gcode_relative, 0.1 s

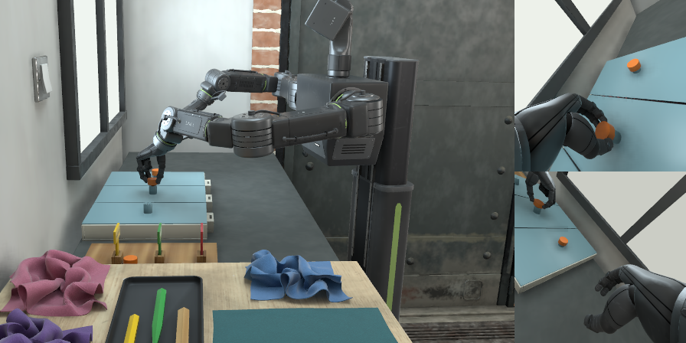R 410 -399 152, 0 1 -100, 99 10 0, 39, tips 13 13 104, 20 65 105, 6 66 105, -9 34 55, -18 33 50. L 569 -61 85, 0 1 -100, -72 70 0, 23, tips 12 -21 104, 20 -56 105, 5 -57 105, -8 -36 47, -19 -36 43. Base. Camera 695 1467 501, -26 -93 -25, -96 26 3

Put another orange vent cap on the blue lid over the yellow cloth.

T1 G91 G1 X0.0 Y0.0 Z0.0 A0.0 B0.0 C0.0 S39.5
T2 G91 G1 X-0.3 Y0.2 Z-1.5 A0.0 B0.0 C0.0 S7.9
